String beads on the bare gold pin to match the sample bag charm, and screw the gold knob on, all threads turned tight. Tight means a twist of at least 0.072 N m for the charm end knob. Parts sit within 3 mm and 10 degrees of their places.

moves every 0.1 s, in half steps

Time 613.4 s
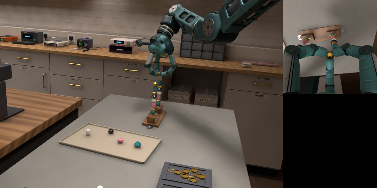C516 R520555522500600499578501562013t500485636i513507636m487508636e559504472

R515500519
hold
R499500498
hold
hold
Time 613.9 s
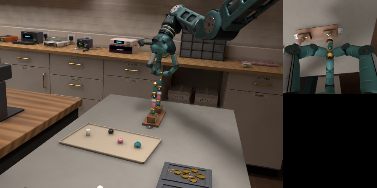C516 R521555524499600500578500563013t500485636i513507636m487508636e560503474

R500508500i498497498m503497498
R499516498
R499516498
R499512498
R500510500
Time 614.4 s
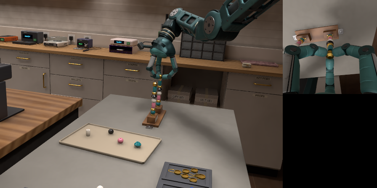C516 R521558523500600500578500563013t500485636i513507636m487508636e560503474

R500510500
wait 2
Ri497497498m503497498
Ri497497498m503497498
Ri498497499m502497498
R500500500500504500500i498497499m502498498
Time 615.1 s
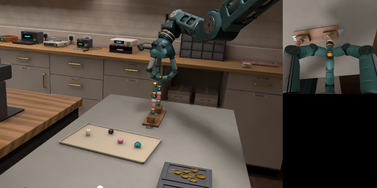C516 R521559524500600500578500562013t500485636i513507636m487507636e560503474

R502500499500514500500i498497498m502498498
R502500499499544498500t500501499i498497498
R500500500499576498500i498498499m502498499
R500500500500592500500i498498499m502498499
R499500498503596501500t500502499i498497499m502498499
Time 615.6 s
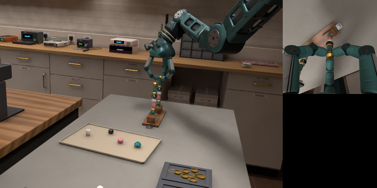C516 R521559524500600500600500509013t500485636i513507636m487508636e563512467

R499500498502596499500i498497498m502497498
R499500498500596500500i497497498m503497498
R499500498500596500500i498497498m503497498
R499500498500588500500i498498498m502498498
R499500498501550502500t500501500i499499500m500499500
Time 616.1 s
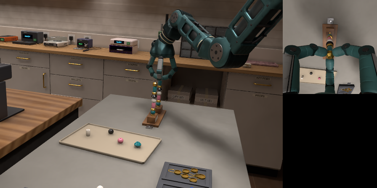C516 R521559524500600500573500432013t500485636i513507636m487508636e563521456

R499500498501504502500t500499500i501500500m499500500
R500500500499452498500t500498500i501501500m499501500
R501500502499412498500t500498500i502501500m498501500
R501500502500394500500t500498500
R501500502500392500500
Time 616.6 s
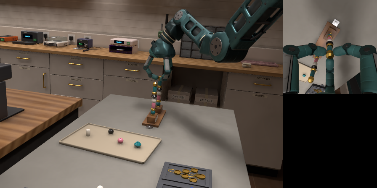C516 R521559523501600500599499489018t500482636i515509637m485509636e564517461

R500500500500392500500i501501500
R500500500498390501500
R498498501498390501500
R498498501499400503500t500503500i497498500m502499500
R497498499499440503500t500505500i495497499m504498500
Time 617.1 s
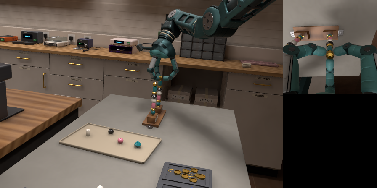C516 R521559524500600500566500575017t500483636i515508637m485509636e559500475

R499500498500492500500t500505500
R502500499501548497500t500502500i499500500m500500501
R502502499502588499500t500501499i497498498m502499498
R502502499500606500500t500501498i496498497m504498497
R500502500500612500500
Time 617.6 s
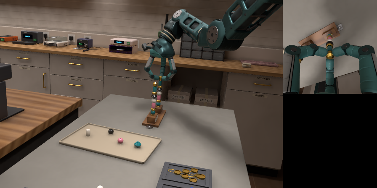C516 R521559524501600500598499522013t500485636i513507636m486508636e562510469

R500500500501612502500
R499500498501610502500
R499500498500610500500
R499500498500600500500i498499499m502499499
R497500499503560501500t500501500i499500500m501500500
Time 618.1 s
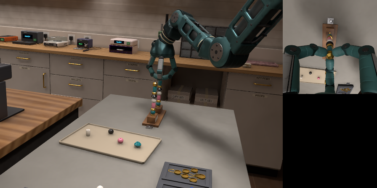C516 R521559524500600500574500433013t500485636i513507636m486508636e563521456

R497500499502508499500t500499500i501500500m499500500
R500500500500452500500t500498500i501501500m499501500
R502500499500412500500t500497500i502501500m498501500
R503500501500394500500
R501500502498390501500i502501500
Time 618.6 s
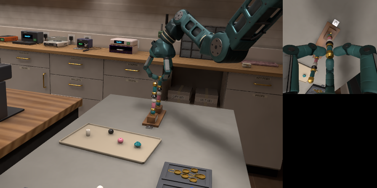C516 R521559523501600500599500489019t500482636i515509637m484509636e564518461

R498500501498390501500
R498500501500392500500
R498498501500390500500
R500498500500398500500t500503500i497498500m503499500
R499498498498440501500t500505501i495497500m504497500
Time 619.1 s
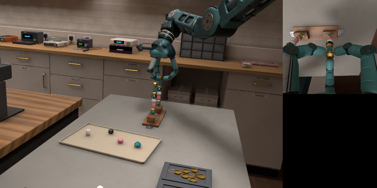C516 R521559524500600500566500575017t500483636i515509637m485509637e559500475

R499500498498492501500t500505500
R500500500500548500500t500502500i499500500m501500500
R503502501502590499500t500501498i497498497m503498497
R502502499502608499500i496498496m504498496
R499500498500610500500m504498497
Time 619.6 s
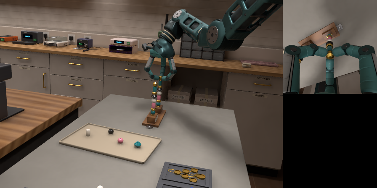C516 R521560524501600500598499522013t500485636i513507636m487508636e562510469

R499500498501610502500
R499500498501610502500i497498498
R499500498500610500500
R499498498500602500500i498499499m502499499
R497498499503560501500t500501500i499500500m501500500
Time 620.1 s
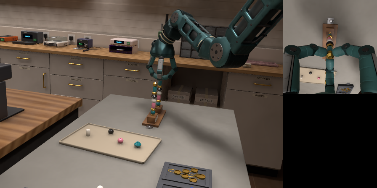C516 R521559524500600500574500432013t500485636i513508636m487508636e563521456

R497500499502508499500t500499500i501500500m499500500
R502502499499452498500t500498500m499501500
R503500501500412500500t500498500i502501500m498501500
R501500502500394500500t500498500
R500500500498390501500i501501500
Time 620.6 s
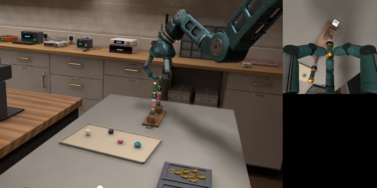C516 R521560523501600500599499489018t500483636i515509637m485509636e564518461

R500500500498390501500
R499498503500390500500i501500500
R498498501500390500500
R498498501498400501500t500503500i497498500m502499500
R499500498498442501500t500505500i495497500m504497500
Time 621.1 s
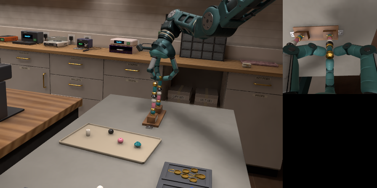C516 R521559524500600500567500574017t500483636i514508637m485509637e559500475

R499500498500490500500
R502502499500546500500t500499500i499500499m501500499
R502502499500590500500t500501499i497498497m503498498
R502502499500608500500t500502498i496498496m504498497
R499500498500610500500i497498498m503498498
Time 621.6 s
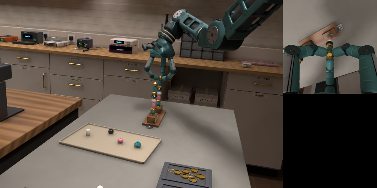C516 R521559524501600500598499522013t500485636i513507636m487508636e563510469

R499500498501610502500
R499500498503610501500
R499500498502610499500
R499500498500602500500
R497500499501564502500
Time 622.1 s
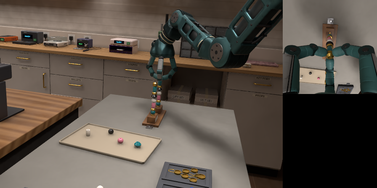C516 R521559523500600500574500432013t500485636i513507636m487508636e563521456

hold
hold
hold
R502500499500496500500t500501499i498499499m501499499
R502500499500486500500t500500501i499500500m501500500
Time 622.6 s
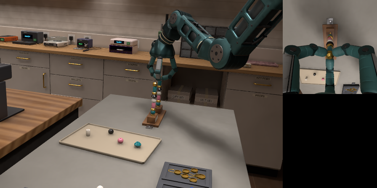C516 R521559524500600500572501431014t500485636i513507636m486508636e563521455

R502500499499450498500t500499500i501501500m499500500
R500500500499412498500t500498500i502501500m498501500
R500500500500394500500t500497500i502501500
R499500503498390501500t500498500
R499500503498390501500i502501500
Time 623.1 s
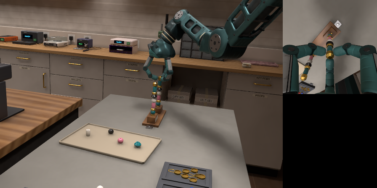C516 R521560524501600500600499509019t500482636i515509637m485509636e564515464

R501500502500390500500
R500500500500390500500
R497498499498400501500t500503500i497498500m502499500
R497498499499440503500t500505500i495497500m504497500
R500500500500490500500t500505500
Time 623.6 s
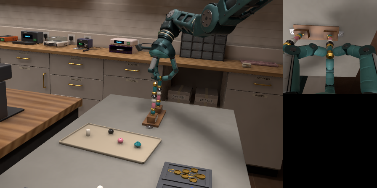C516 R521559524500600500565500576014t500485636i513508637m486508637e558498476

R503502501500548500500t500502500i499500500m501500500
R502502499500590500500t500501499i497498498m503499498
R501502497500608500500t500501498i496498497m504498497
R499502498500612500500i496498497
R499500498500610500500
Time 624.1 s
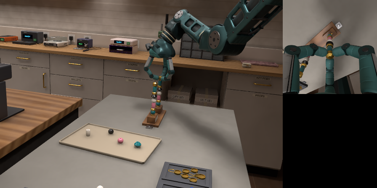C516 R521560524501600499600499501013t500485636i513507637m487508636e563513466

R499500498500610500500
R499500498503610501500
R499500498503602501500i498499498m502499498
R499500498501560502500t500501500i499500500m501500500
R497500499500508500500t500499500i501500500m499500500
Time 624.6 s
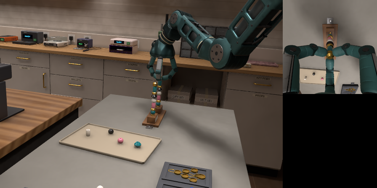C516 R521560523499600500573501431014t500485636i513508637m486508637e563521455

R500500500499454498500t500498500m499501500
R501500502499412498500t500497500i502501500m498501500
R501500502500394500500
R501500502501390502500
R500500500498390501500i501501500
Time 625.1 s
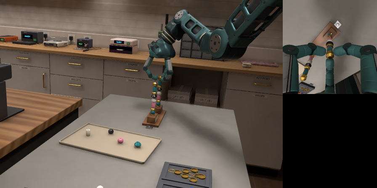C516 R521560524500600500600500509019t500482636i515509637m485509637e564515464

R500498500498390501500
R498498501500390500500
R498500501500400500500t500503501i497498500m503498500
R497498499498440501500t500505501i495497500m505497500
R499498498498492501500t500505500
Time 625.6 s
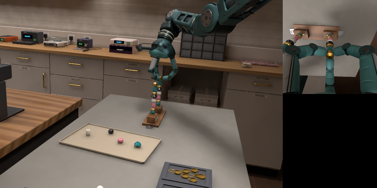C516 R521559524500600499565500576014t500485637i513508637m487508637e558498476

R502502499500548500500t500500499i499499499m501499499
R503502501502590499500t500501498i497498497m503498497
R502502499502606499500t500502497i496498496m504498496
R499500498500610500500t500503498i496498497m504498497
R499500498501610502500t500502499
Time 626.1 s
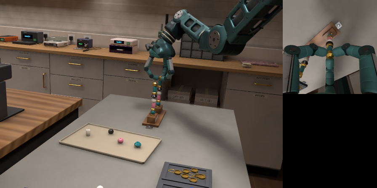C516 R521560524501600500600499501013t500485636i513507636m487507636e563513466

R499500498501610502500i497498498
R499500498500610500500
R499498498500602500500i498499499m502499499
R497498499503560501500t500501500i499499500m501499500
R497500499502508499500t500499500i501500500m499500500
